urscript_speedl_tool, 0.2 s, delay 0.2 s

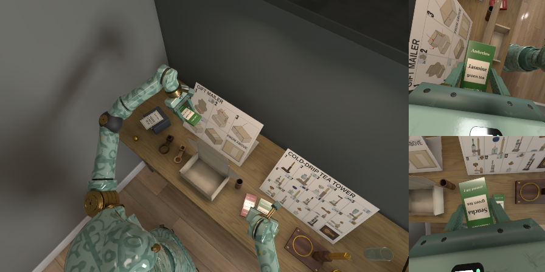R 205 1040 162, 21 90 39, 88 0 -48, 57. L -104 915 573, 31 92 -24, -60 0 -80, 57. Base. Camera 1280, -3 89 45, 100 3 0

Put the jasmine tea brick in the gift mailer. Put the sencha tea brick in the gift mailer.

speedl(in_tool([0.023, -0.149, 0.075, 0.27, -0.01, -0.56]), a=5) # right
rq_move(145) # right
speedl(in_tool([0.000, 0.000, 0.000, 0.00, 0.00, 0.00]), a=5) # left
rq_move(145) # left
set_base([0.000, 0.000, 0.00])
